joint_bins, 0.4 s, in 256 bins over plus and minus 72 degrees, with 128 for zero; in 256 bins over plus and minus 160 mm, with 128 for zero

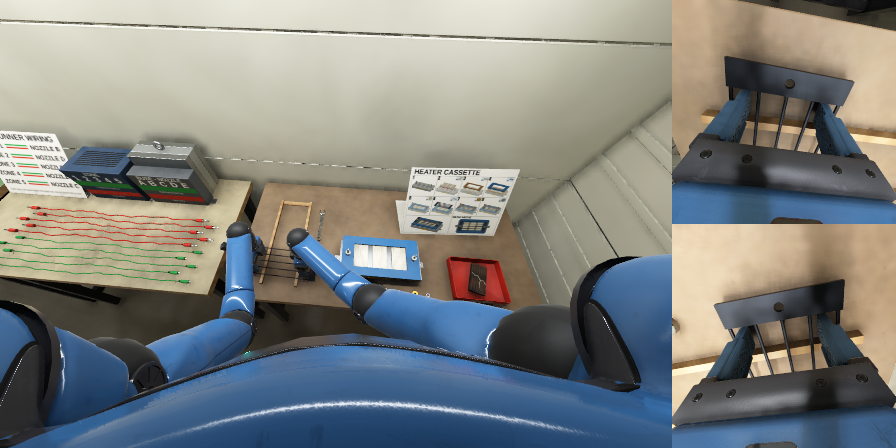R joints -40 23 58 0 -82 -39, 455 94 21, 0 0 -100, -98 20 0, 77. L joints 10 11 77 0 -88 -111, 493 290 21, 0 0 -100, 98 -19 0, 77. Torso joints 841. Base. Camera 100 -4 893, 53 -4 -85, -7 -100 0

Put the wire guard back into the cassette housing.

128 128 128 128 128 128 134 128 128 128 128 128 128 137 128 128 128 128
